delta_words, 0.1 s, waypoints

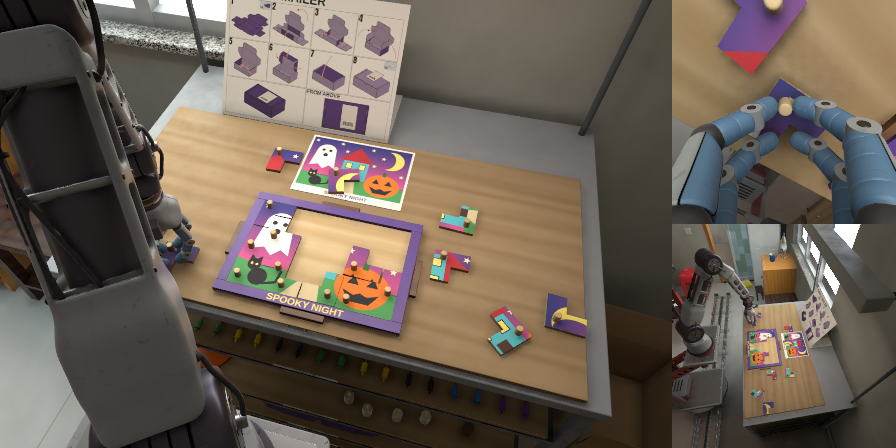R -318 761 545, 0 100 0, 92 0 38, 11, tips 19 -12 146, 18 15 146, -18 13 147, -18 -13 147. Base. Camera 1677, -1 78 63, 100 1 0

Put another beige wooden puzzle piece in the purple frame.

R up 1 close 11t500502500i500496500m500498500r500502500 B500499500
